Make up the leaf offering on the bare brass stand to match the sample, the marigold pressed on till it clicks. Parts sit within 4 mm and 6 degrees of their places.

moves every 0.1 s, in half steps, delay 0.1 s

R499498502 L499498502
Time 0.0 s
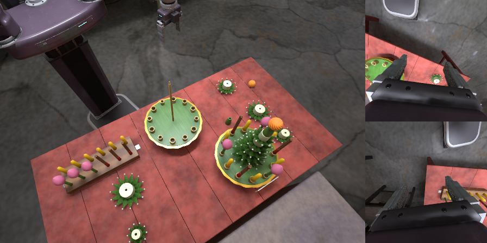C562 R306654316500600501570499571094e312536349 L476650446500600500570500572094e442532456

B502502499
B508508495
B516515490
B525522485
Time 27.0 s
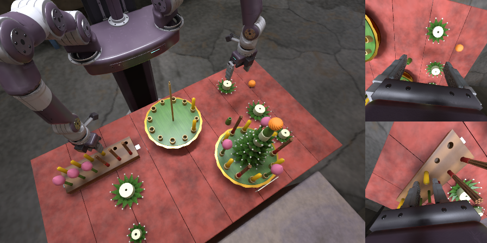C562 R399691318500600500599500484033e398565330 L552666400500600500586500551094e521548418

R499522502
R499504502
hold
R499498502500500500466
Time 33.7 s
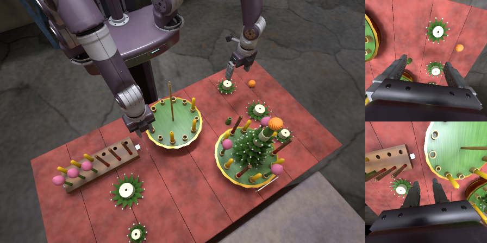C562 R451666327502600499586499550033e428548355 L552666400500600500586500551094e521548418

R395512488497500501500
R393516488
R395518486499500502500
R397522482e445510460 Le499500502
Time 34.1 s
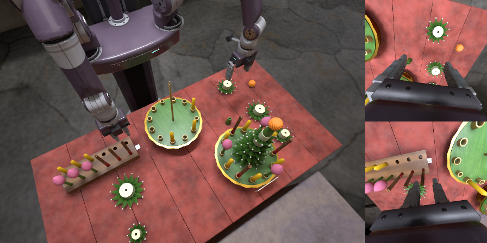C562 R431668325502600498586499551033e416547350 L552666400500600500586500551094e521548418

R398526479
R400532473501500504500
R404538472
R410542468
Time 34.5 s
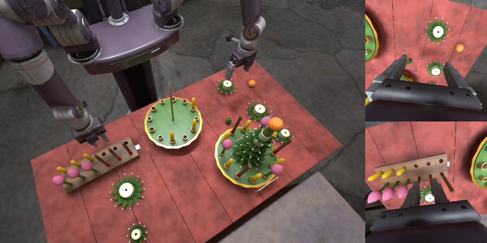C562 R407674320502600499586499551033e403551341 L552666400500600500586500551094e521548418

R418544468501500503500
R433540473
R453534481
R473522492
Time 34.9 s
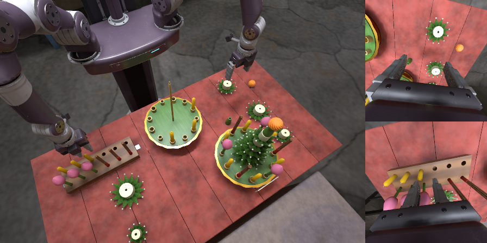C562 R390684313501600501586499551033e390560333 L552666400500600500586500551094e521548418

R488508498
R496500499
hold
hold
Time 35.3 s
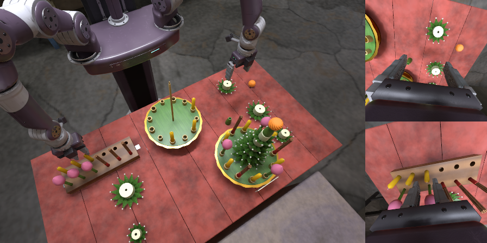C562 R387687311501600500586499551033e388563332 L552666400500600500586500551094e521548418

hold
hold
hold
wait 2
R501520503
